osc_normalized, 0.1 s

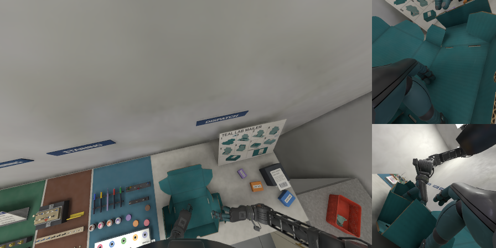R 67 -193 87, 18 73 -66, -15 69 71, 96, tips 17 -13 123, 24 104 125, 6 104 125, -10 40 66. L 29 -1 17, 1 0 -100, -89 45 -1, 81, tips 14 0 125, 23 -98 126, 6 -94 125, -10 -41 65. Base. Head 0 66. Camera 220 0 945, 41 0 -91, 0 -100 0

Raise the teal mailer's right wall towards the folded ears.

[-0.011, 0.032, 0.037, -0.001, 0.027, 0.015, -0.79, -0.006, 0.014, 0.005, 0.000, 0.000, 0.000, 0.000, 0.000, 0.000, 0.000, 0.000, 0.000, 0.000, 0.000, 0.000, 0.000, 0.000, 0.000, -0.83, 0.000, 0.000, 0.000, 0.000, 0.000, 0.000, 0.000, 0.000, 0.000, 0.000, 0.000, 0.000, 0.000, 0.000, 0.000, 0.000, 0.000]
